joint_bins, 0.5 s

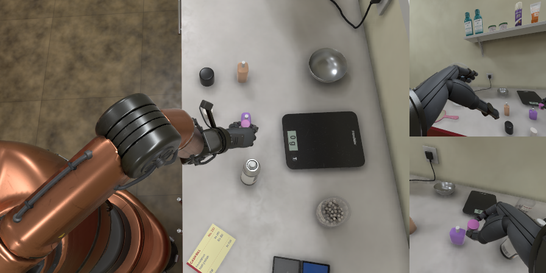R joints 1 64 -16 104 19 -44 42, 588 -236 109, 54 31 -78, 51 -86 1, 11, tips 13 23 104, 13 55 105, 5 38 53, -8 36 48. L joints 22 35 -3 101 88 57 -98, 559 190 377, 16 -82 -56, -90 12 -43, 81, tips 13 10 103, 18 -89 104, 3 -89 105, -11 -90 102. Torso joints 347. Camera 295 -429 1016, 20 26 -94, 69 -72 -5

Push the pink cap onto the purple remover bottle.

116 141 123 102 147 145 122 0 128 128 128 128 128 128 128 128 128 128 128 128 128 128 128 128 128 128 128 255 128 128 128 128 128 128 128 128 128 128 128 128 128
